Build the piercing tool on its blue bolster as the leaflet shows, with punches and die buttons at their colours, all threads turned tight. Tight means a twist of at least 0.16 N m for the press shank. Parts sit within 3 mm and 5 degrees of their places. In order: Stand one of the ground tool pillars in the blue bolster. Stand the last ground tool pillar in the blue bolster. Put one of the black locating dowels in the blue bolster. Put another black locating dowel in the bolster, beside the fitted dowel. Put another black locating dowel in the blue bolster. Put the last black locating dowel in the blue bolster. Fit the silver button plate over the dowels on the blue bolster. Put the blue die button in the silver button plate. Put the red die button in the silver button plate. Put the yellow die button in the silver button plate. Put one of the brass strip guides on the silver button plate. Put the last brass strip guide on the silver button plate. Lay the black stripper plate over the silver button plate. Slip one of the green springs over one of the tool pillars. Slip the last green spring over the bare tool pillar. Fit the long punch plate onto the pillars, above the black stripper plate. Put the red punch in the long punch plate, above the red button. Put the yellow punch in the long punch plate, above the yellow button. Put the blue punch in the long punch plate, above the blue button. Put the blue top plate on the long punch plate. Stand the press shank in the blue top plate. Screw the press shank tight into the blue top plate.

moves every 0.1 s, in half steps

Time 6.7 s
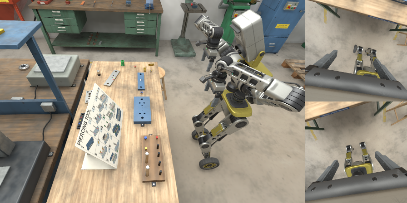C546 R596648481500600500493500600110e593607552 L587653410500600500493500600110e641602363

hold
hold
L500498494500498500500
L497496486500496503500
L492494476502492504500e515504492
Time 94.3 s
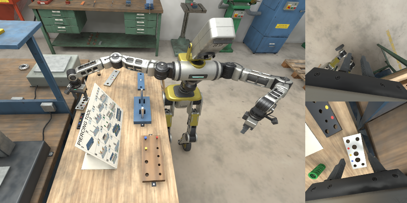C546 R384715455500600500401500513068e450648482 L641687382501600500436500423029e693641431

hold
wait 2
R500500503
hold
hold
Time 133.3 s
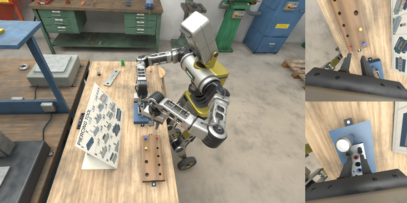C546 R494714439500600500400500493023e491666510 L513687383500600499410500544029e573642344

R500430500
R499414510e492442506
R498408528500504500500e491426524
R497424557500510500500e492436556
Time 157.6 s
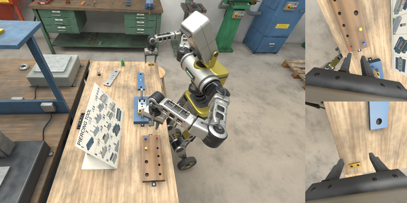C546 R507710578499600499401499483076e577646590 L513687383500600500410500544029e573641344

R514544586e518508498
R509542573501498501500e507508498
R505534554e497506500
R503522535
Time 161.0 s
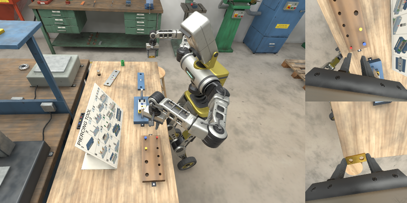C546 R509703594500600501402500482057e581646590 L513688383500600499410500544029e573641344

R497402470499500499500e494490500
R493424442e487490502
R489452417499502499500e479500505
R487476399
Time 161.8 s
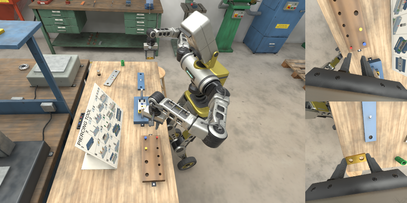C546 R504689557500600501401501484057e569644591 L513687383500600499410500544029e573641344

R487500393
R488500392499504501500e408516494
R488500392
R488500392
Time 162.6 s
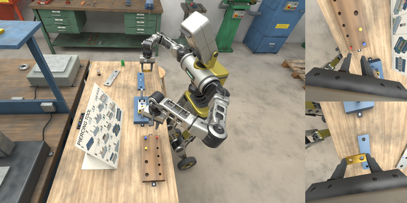C546 R499689511500600500401500488057e523652580 L513687383500600499410500544029e573641344

R488500392500502500500
R488500392500504500500
R488500392e419500404
R488500392497502500500e434484404
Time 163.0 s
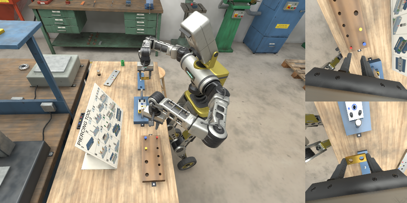C546 R496689488501600501401501490057e502654560 L513688383500600499410500544029e573641344

R488500392497502500500e445476403
R487498393499502501500e455472401 Le500498500
R487504396499502501500e465478402
R489526406
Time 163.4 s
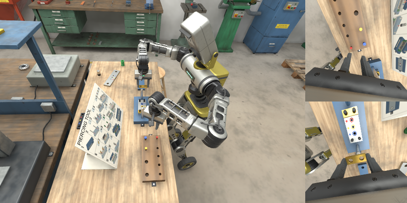C546 R494690466500600501400500492057e492649539 L513688383500600499410501544029e573642344

R491550424497502500500
R494570456
R498578485
R499564499500500500500
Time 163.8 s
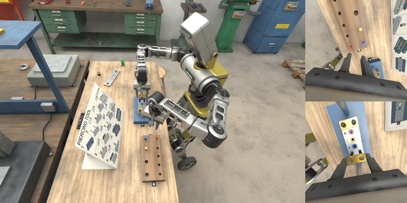C546 R493704458500600500400500493057e490655529 L513687383500600499410500544029e573642344

R500544503
R500520500
hold
R500500500
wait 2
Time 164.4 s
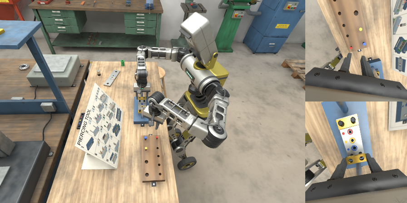C546 R493708458500600500400500493057e490658529 L513687383500600499410500544029e573642344

R501504501
R501508501
R501510501
R500510500
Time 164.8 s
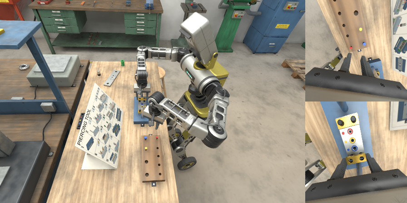C546 R493710458500600500400500493057e490658530 L513687383500600499410500544029e573642344

R500510500
R500510500
R500510500
R500510500
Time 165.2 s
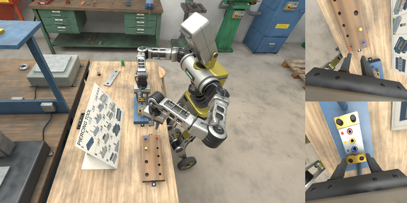C546 R493712458500600500400500493057e490660530 L513687383500600499410500544029e573642344

R500510500
R500510500
R500510500
R500510500
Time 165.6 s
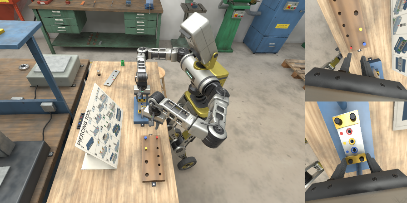C546 R493715458500600500400500493057e491661530 L513687383500600499410500544029e573642344

R500510500
R499508501
R500506500
hold
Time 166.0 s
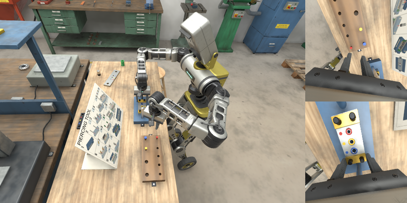C546 R493716458500600500400500493057e491661530 L513687383500600499410500544029e573642344

hold
R501502501499500499512
hold
hold
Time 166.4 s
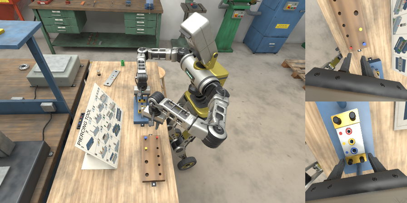C546 R493716458500600500400500493069e491662530 L513687383500600499410500544029e573642344

hold
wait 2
R500496500 L500496500
R500482500e500480497 L500482500e500482500
R500464500e500462497 L500466500e500464500
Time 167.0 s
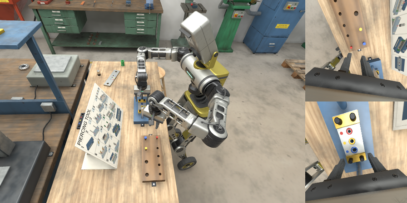C546 R493713458500600500400500493069e491660530 L513685383500600500410500544029e573641344

R500452500e500452497 L500452500e500454500
R500448500e499452499 L500448500e500454500
R499450499e499456499 L500452500e499456501
R500458500e500462497 L500460500e500462500
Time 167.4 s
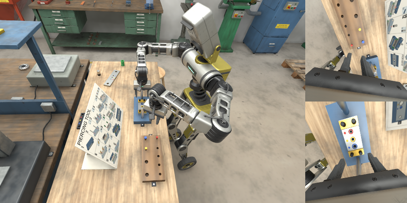C546 R493703458500600500400500493069e491650530 L513674383500600499410500544029e573631344

R500466500e501464499 L500466500e500464500
R500478500e501468499 L500476500e501468499
hold
hold
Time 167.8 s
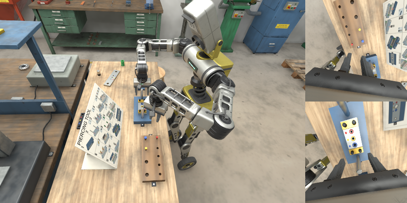C546 R493699458500600500400500493069e491644530 L513670383500600499410500544029e573625344

L500502500
hold
hold
R499488507501506501500
R499478516503514503500
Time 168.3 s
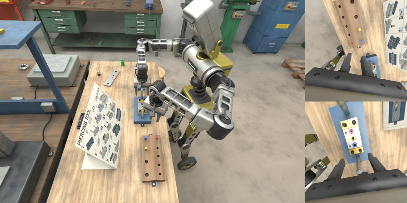C546 R493698458500600500400500494069e491644530 L513670383500600499410500544029e573625344

R503468532503528503500
R508464545504540504497
R512466558507552507500
R517474564509560505500
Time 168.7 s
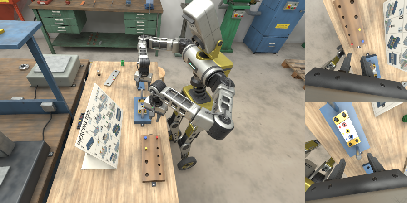C546 R495691467497600504403496522066e492640537 L513670383500600499410500544029e573625344

R519480569510564504500
R520480570511566502496
R521480568511566502500
R523480570511564502500
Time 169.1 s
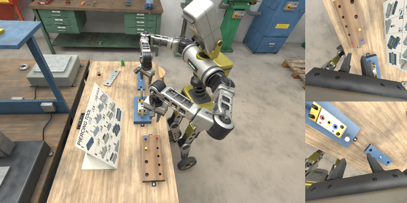C546 R499687482498599512424491564062e495638547 L513670383500600500410500544029e573625344

R523480570511564500500e523480549
R523480567511564497497e528466550 Le500500500
R523480567511564497500e532466551
R524478568511564497500e538482556
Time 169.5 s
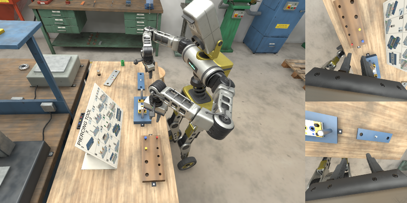C546 R504683496506598519461485591059e501633558 L513671383500600500410500544029e573625344

R521478568511564494500
R520480567510564493496
R518480566510562493500
R517478567508562491500
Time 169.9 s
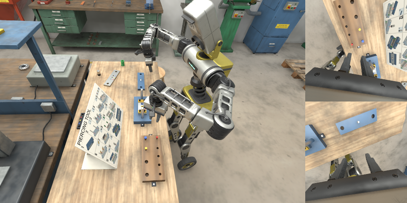C546 R508678511520596520505479598055e511632570 L513670383500600500410500544029e573625344

R513476566507562490500
R510478566505564491497
R508478565504562490500
R507478563504560490500
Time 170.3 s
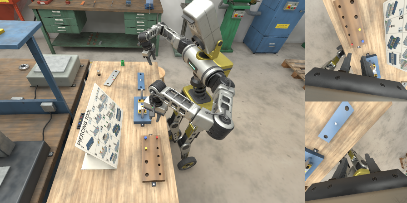C546 R511673525534593510547474584052e526633582 L513670383500600500410500544029e573625344

R504482549502548491500
R502488537501534493500
R500490530501528496500
R498490528501528496497
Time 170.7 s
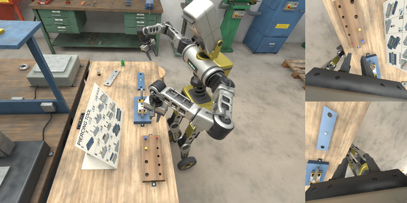C546 R511670534540591500568470567052e536634586 L513670383500600500410500544029e573625344

R499486537500534494500e539494514 Le501500501
R497482551498548493500e556488516
R493478561498558490500e562484516
R489476566495562490500e556482510
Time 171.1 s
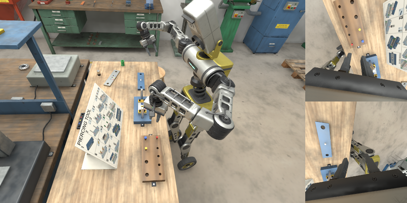C546 R510666544543589485585466541049e547632590 L513670383500600499410500544029e573625344

R486476566494562492496e550484508
R483474566494562492500e547476505
R479474565493562493500e543460501
R476474568493562493500e535452497
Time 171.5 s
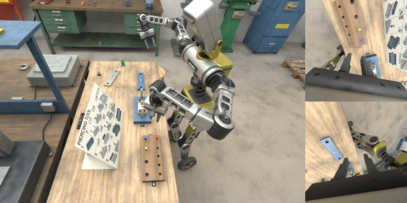C546 R507661558536585461592462501045e557627591 L513670383500600499410500544029e573625344

R473474568491560495496e528460496
R470474568491560498500
R469474569491562498500
R469476572490562499500
